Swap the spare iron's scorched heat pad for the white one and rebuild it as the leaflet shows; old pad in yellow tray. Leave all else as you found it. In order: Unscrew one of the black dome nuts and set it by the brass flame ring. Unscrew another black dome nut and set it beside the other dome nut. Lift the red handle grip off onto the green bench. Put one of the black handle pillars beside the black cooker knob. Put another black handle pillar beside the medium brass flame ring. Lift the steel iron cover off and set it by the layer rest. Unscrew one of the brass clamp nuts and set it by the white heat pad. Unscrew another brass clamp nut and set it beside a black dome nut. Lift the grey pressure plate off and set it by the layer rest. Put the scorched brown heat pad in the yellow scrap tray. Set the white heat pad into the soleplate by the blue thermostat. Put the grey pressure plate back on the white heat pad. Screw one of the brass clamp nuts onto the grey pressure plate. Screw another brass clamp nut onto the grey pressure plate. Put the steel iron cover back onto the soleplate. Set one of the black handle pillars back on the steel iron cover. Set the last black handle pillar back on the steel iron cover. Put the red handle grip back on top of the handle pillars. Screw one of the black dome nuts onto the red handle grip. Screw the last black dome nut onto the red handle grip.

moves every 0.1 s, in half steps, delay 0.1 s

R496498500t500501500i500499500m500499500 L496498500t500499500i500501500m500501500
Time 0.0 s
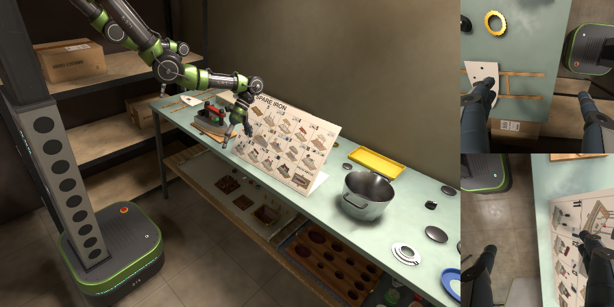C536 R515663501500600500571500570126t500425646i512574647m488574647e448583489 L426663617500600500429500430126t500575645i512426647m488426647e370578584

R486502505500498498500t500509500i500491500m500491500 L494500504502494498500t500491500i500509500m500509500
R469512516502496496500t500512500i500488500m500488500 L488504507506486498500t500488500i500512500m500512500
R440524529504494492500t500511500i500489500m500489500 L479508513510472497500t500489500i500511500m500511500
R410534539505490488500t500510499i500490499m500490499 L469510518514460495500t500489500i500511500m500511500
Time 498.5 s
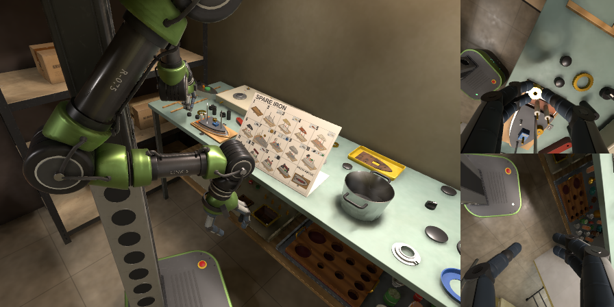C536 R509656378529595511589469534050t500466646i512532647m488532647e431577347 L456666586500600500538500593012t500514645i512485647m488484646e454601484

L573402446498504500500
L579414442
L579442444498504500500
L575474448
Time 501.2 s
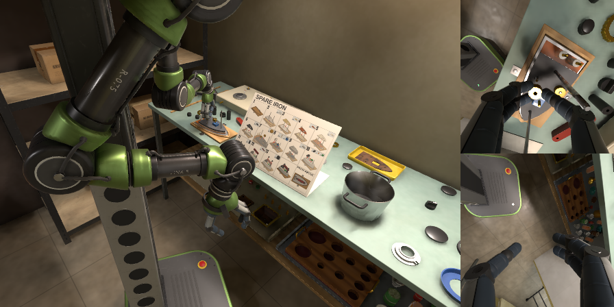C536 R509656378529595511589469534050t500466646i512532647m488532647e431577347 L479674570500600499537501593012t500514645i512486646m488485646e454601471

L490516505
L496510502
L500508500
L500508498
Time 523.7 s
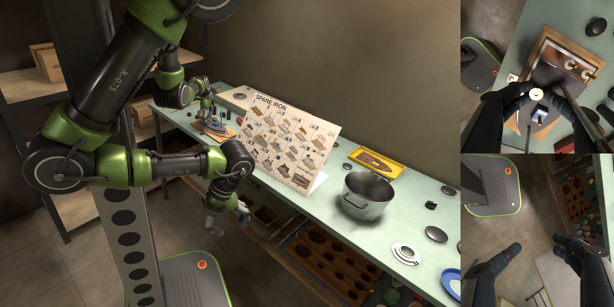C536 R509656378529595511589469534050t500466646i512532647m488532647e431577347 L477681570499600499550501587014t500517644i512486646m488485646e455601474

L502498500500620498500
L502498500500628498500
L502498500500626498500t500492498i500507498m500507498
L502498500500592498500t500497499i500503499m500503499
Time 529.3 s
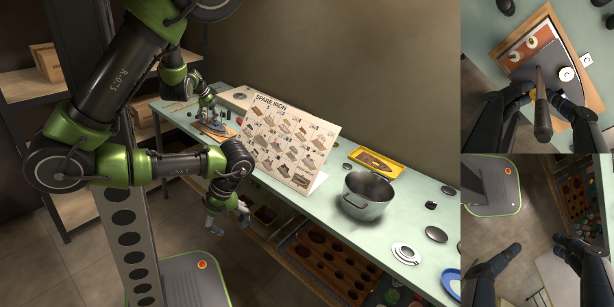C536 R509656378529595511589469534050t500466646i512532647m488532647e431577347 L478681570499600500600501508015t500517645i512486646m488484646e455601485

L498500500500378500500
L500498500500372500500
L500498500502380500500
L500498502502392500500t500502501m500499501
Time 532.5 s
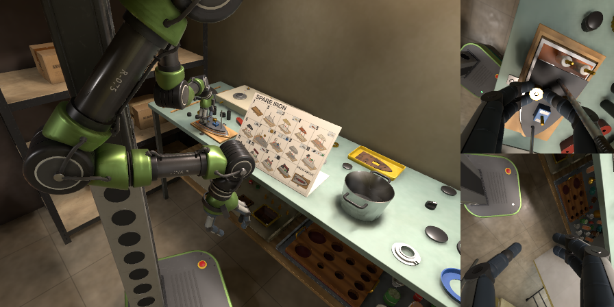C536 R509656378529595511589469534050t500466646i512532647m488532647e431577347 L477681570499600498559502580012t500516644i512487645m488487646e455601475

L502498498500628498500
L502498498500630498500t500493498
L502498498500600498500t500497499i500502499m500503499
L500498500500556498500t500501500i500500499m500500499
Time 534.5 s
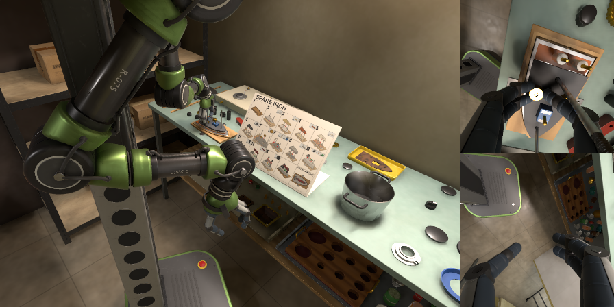C536 R509656378529595511589469534050t500466646i512532647m488532647e431577347 L477681570498600499568502573012t500516644i512487645m488487646e455601477

L502498498500630498500
L502498498500612498500
L502498500500572498500t500494498
Li500506498m500505498
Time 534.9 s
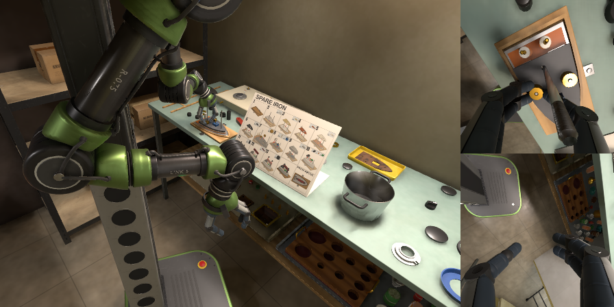C536 R509656378529595511589469534050t500466646i512532647m488532647e431577347 L478681570498600500599502517013t500516644i512487646m488486646e455601484

Lt500493497i500508497m500507497
Lt500491496m500508496
Lt500493497m500507497
Lt500495498i500506498m500505498
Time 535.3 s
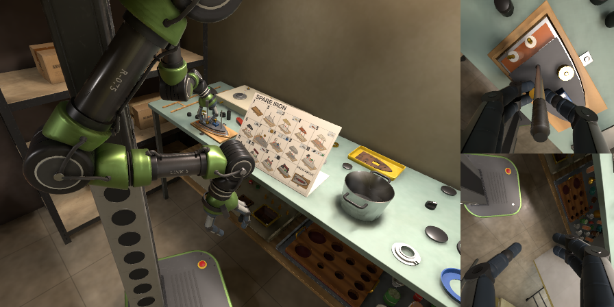C536 R509656378529595511589469534050t500466646i512532647m488532647e431577347 L478681570499600500600501503013t500516644i512487646m488486646e456600487

hold
Lm500506498
Lt500493497i500507497m500507497
Lt500496499i500504499m500504499
Lt500499500i500501500m500501500
L500498500500480500500t500502500i500498500m500498500
L498500500500440500500
L498500500500400500500
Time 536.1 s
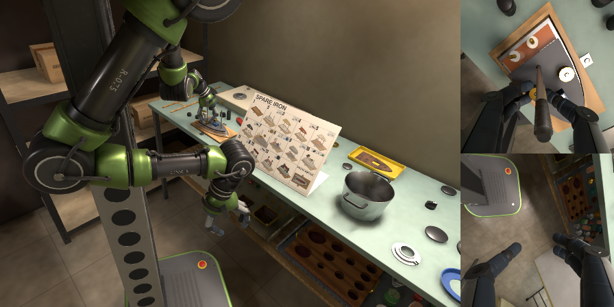C536 R509656378529595511589469534050t500466646i512532647m488532647e431577347 L478681570499600499599501515016t500518644i512485646m488484646e455601485

L498500500500376500500
L500498500502374500500
L500498500502384500500
L500498498502396500500t500503502i500500501
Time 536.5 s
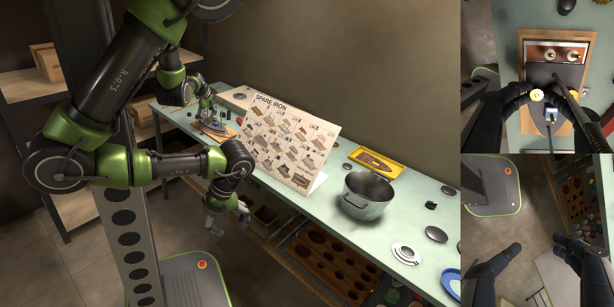C536 R509656378529595511589469534050t500466646i512532647m488532647e431577347 L477681570499600498570502572017t500518644i512485646m488484646e455601477

L502498500502424498500i500503501m500504501
L502498502502458498500t500503501
Li500505500m500499500
L500500500500498500500t500495498i500503498m500503498
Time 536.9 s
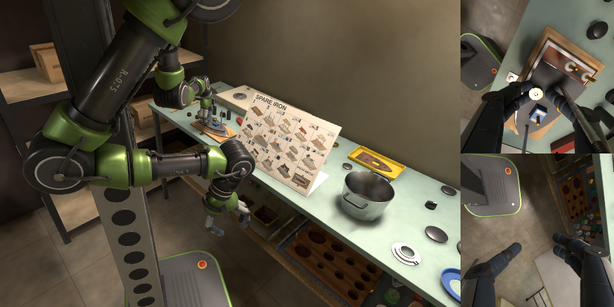C536 R509656378529595511589469534050t500466646i512532647m488532647e431577347 L477680570500600499535501594020t500521646i512485647m488483648e454601473

L502500498500524502500t500490497i500507497m500507497
L502502498500558502500t500485495i500510495m500512496
L502500500500588500500i500510496m500511496
L502500500500608498500t500489496i500510496
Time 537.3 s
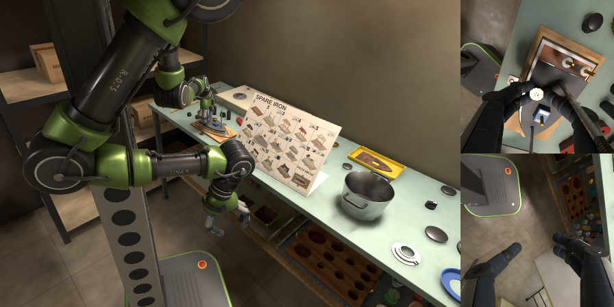C536 R509656378529595511589469534050t500466646i512532647m488532647e431577347 L477681570499600499558502581013t500517644i512488646m488485646e455601475

L502498498500622498500
L502498498500630498500
L502498498500622498500t500492498i500506498m500507498
L502498498500584498500t500498499i500502499m500502499
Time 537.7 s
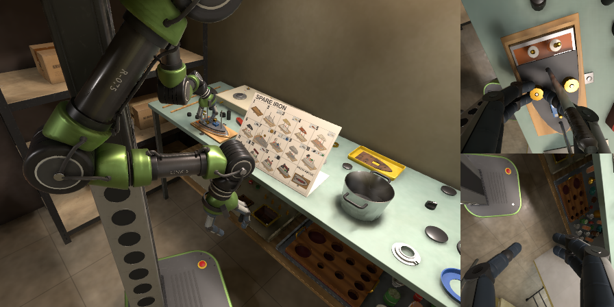C536 R509656378529595511589469534050t500466646i512532647m488532647e431577347 L477681570499600500598501521013t500517644i512488646m488486646e455601484

L502498498500532498500t500501500i500499500m500499500
L500498498500464500500t500502500i500498500m500498500
L500500500500412500500
L498500500500380500500
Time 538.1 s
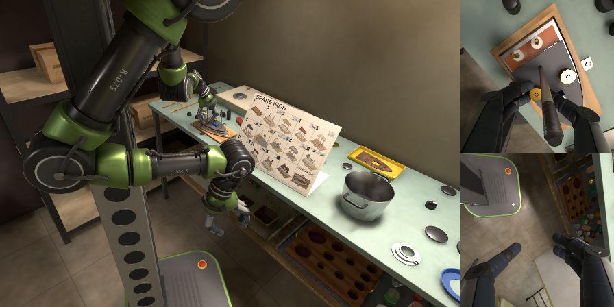C536 R509656378529595511589469534050t500466646i512532647m488532647e431577347 L477681570499600499596501526017t500519644i512486646m488483646e455601483

L500498500500372500500
L500498500502380500500
L500498500502392500500
L500498502504414500500t500502501i500504500m500504500
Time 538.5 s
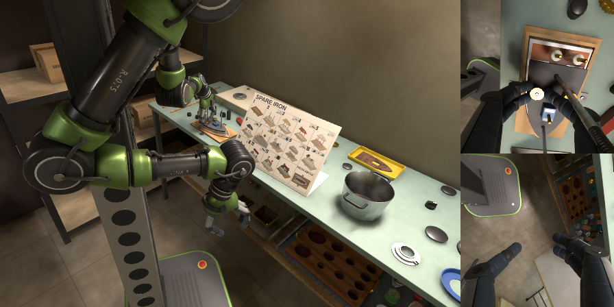C536 R509656378529595511589469534050t500466646i512532647m488532647e431577347 L477681570499600498555502584018t500519644i512485646m488483646e455601474

L502498502502448500500
L502498500502478500500m500504500
Lt500498499i500501499m500502499
L502500500500516500500t500493498i500505498m500505498
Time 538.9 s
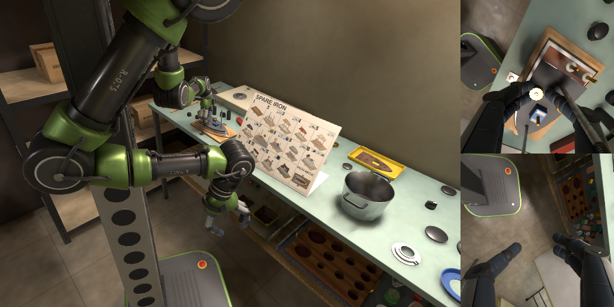C536 R509656378529595511589469534050t500466646i512532647m488532647e431577347 L477680570500600499534501594018t500521645i512487647m488485647e454601473

L502500500500548500500t500488495i500508496m500509496
L502500500500578500500t500488496i500509496m500510496
L502498500500602498500t500491497m500509497
L502498500500618498500t500494498i500506498m500506498
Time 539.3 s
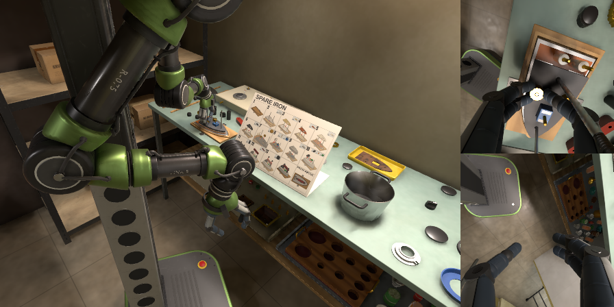C536 R509656378529595511589469534050t500466646i512532647m488532647e431577347 L477681570499600499561502580012t500517644i512488646m488487646e455601474

L502498498500628498500
L502498498500630498500t500495499m500505499
L502498498500598498500t500498499i500502499m500502499
L502498498500552498500t500501500i500499500m500499500
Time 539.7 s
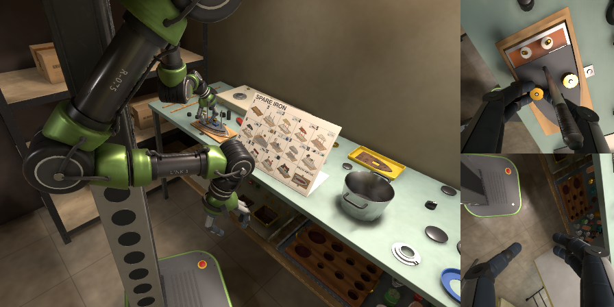C536 R509656378529595511589469534050t500466646i512532647m488532647e431577347 L477681570499600500599501511013t500517644i512488646m488486646e455601486

L500498500500484500500t500502500i500498500m500499500
L500498500500424500500
L500498500500386500500
L500498498500372500500
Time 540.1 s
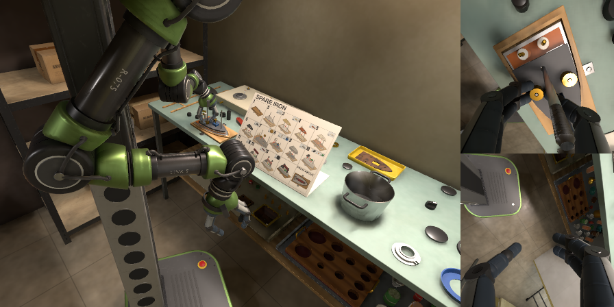C536 R509656378529595511589469534050t500466646i512532647m488532647e431577347 L477681570499600499596501530017t500519644i512486646m488484646e455601484

L500498500502378500500
L500500502502388500500m500501499
L500498502504404500500t500503501i500503501m500505500
L502498502502436500500
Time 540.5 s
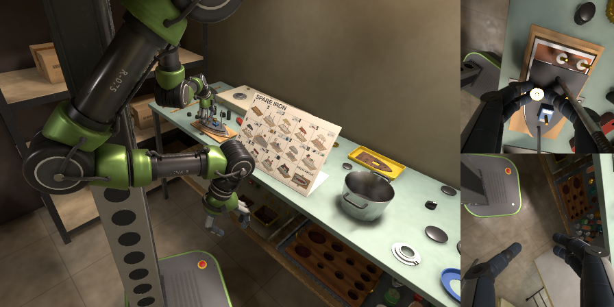C536 R509656378529595511589469534050t500466646i512532647m488532647e431577347 L477681570499600498546502589017t500520644i512486646m488485646e455601474

Li500504500m500499500
Lt500498500i500502499m500503499
L502500500500508500500t500492498i500506497m500507497
L502500498500538500500t500487495i500509495m500512495
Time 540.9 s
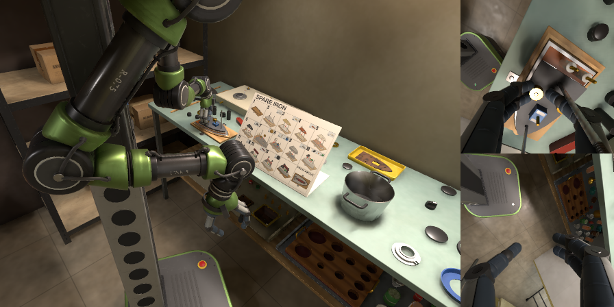C536 R509656378529595511589469534050t500466646i512532647m488532647e431577347 L477680570499600499535501594017t500519645i512487647m488484647e454601473

L502500498500570500500t500488496i500510496
L502500500500598498500t500489496i500510496m500512496
L502498498500616498500t500494498i500505499m500507498
L504498498500626498500
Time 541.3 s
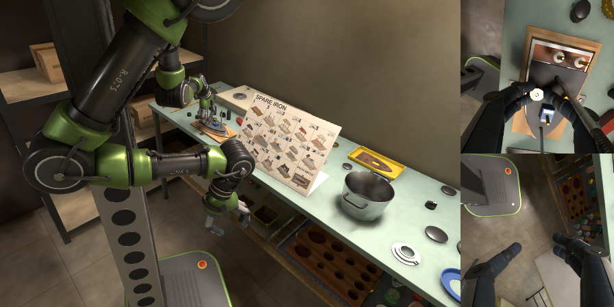C536 R509656378529595511589469534050t500466646i512532647m488532647e431577347 L477681570499600499570502572012t500517644i512489645m488487646e455601475

L504498498500630498500
L502498498500608498500t500497499i500503499m500503499
L502498500500566498500t500501500i500501499m500499500
L502498500500504500500t500502500i500499499m500498500
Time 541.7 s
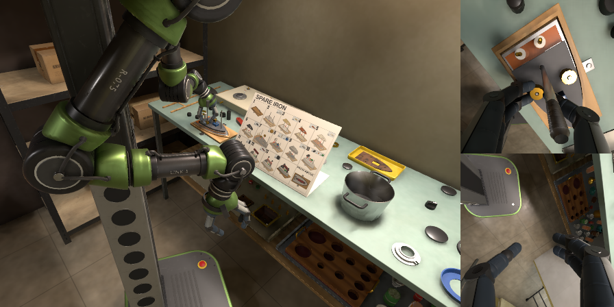C536 R509656378529595511589469534050t500466646i512532647m488532647e431577347 L477681570499600500600501506013t500518644i512487646m488487646e455601486

L500500500500442500500m500498500
L500500500500396500500
L498500500500374500500
L500498500500374500500
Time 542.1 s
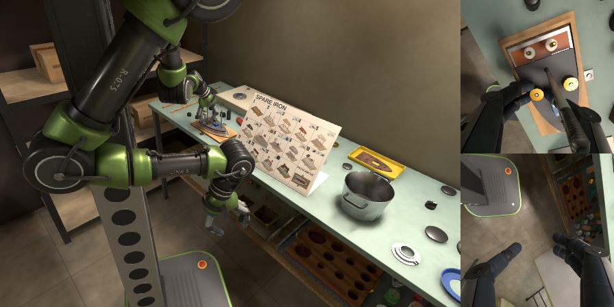C536 R509656378529595511589469534050t500466646i512532647m488532647e431577347 L477681570499600499591502542017t500519644i512487645m488484647e455601482

L500498500502384500500
L502498502504396500500t500503501i500500501m500502500
L502498502504428500500i500502501m500505500
L502498502i500498501
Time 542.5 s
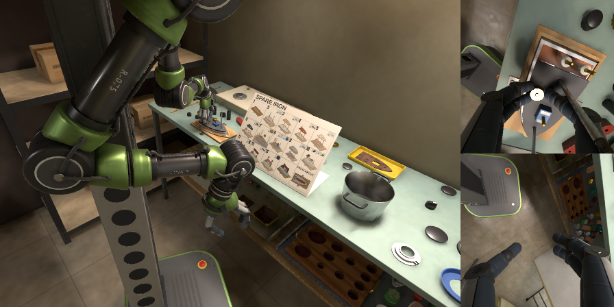C536 R509656378529595511589469534050t500466646i512532647m488532647e431577347 L477681570499600499540502592019t500521645i512486646m488484647e454601473

Lt500498500i500501500m500503499
L502500500500500500500t500492498i500505498m500508497
L502500500500526500500t500487496i500510496m500511495
L502500500500560500500t500489496m500511495
